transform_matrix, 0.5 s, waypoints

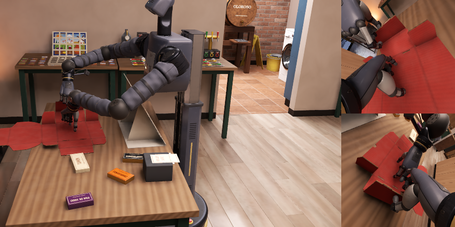R 502 -223 89, 9 -16 -98, 7 99 -15, 30, tips 16 16 107, 16 78 108, 6 44 75, -10 40 66, -21 39 60. L 499 -106 15, 1 1 -100, -23 97 1, 52, tips 9 -4 123, 16 -97 123, 6 -44 74, -10 -40 66, -21 -39 59. Base. Camera 678 1772 790, -34 -87 -35, -94 34 5
right matrix: -0.993 0.074 0.091 0.502 0.059 0.986 -0.158 -0.223 -0.102 -0.152 -0.983 0.089; gripper: 0.030; thumb: 0.016 0.016 0.107; index: 0.016 0.078 0.108; middle: 0.006 0.044 0.075; ring: -0.010 0.040 0.066; little: -0.021 0.039 0.060
left matrix: -0.972 -0.234 0.006 0.499 -0.234 0.972 0.014 -0.106 -0.009 0.012 -1.000 0.015; gripper: 0.052; thumb: 0.009 -0.004 0.123; index: 0.016 -0.097 0.123; middle: 0.006 -0.044 0.074; ring: -0.010 -0.040 0.066; little: -0.021 -0.039 0.059
base: 0.000 0.000 0.000

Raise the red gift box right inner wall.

right matrix: -0.994 0.071 0.083 0.504 0.057 0.986 -0.158 -0.224 -0.093 -0.153 -0.984 0.088; thumb: 0.015 0.015 0.107; index: 0.015 0.078 0.108; little: -0.021 0.040 0.060
left matrix: -0.972 -0.236 0.000 0.498 -0.236 0.972 0.003 -0.106 -0.001 0.003 -1.000 0.001; gripper: 0.032; thumb: 0.013 -0.016 0.123; index: 0.015 -0.085 0.124
